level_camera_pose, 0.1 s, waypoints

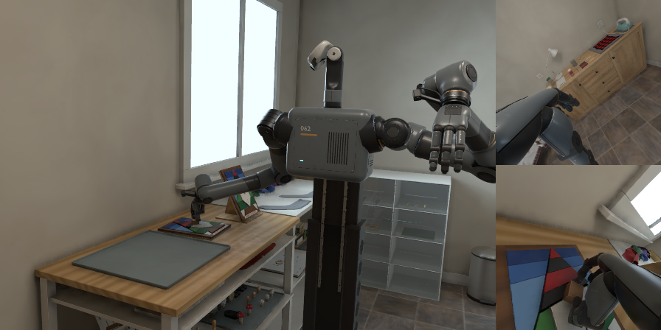R -225 559 1891, 0 100 -1, -25 1 97, 12, tips 17 26 108, 26 65 109, 6 45 65, -13 42 58. L 440 127 939, 0 100 0, 44 0 90, 96, tips 17 13 122, 29 -106 123, 6 -107 125, -18 -107 121. Base. Camera 603, 0 15 99, 100 -3 0
R444640723500600499475501597012t500500500i500500500m500500500r500500500 L610532485500600500544500590096t500500500i500500500m500500500r500500500 B500500500

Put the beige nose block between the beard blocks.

R444641723500600499475501597000t501503499i500496499r500498501
